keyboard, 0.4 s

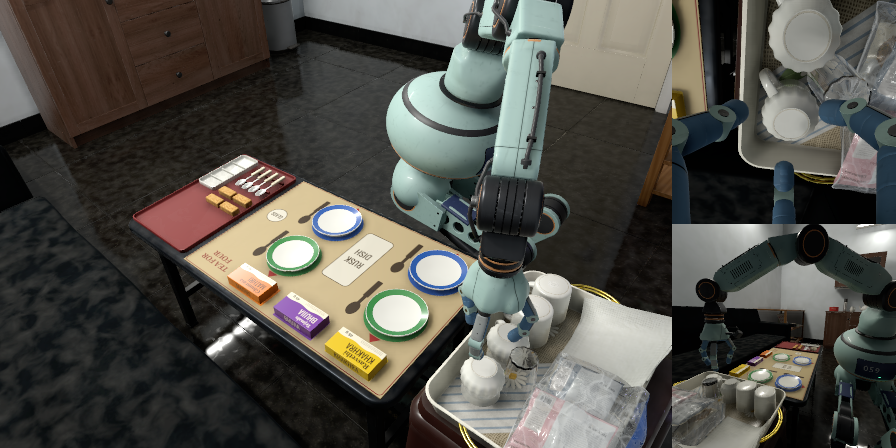R 189 649 521, -1 100 0, 44 0 -90, 62, tips 0 -39 147, 34 19 147, -34 19 147. Base. Camera 1240, -5 62 79, 100 8 0

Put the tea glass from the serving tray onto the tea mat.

> d51 r8 s18 q15 x1
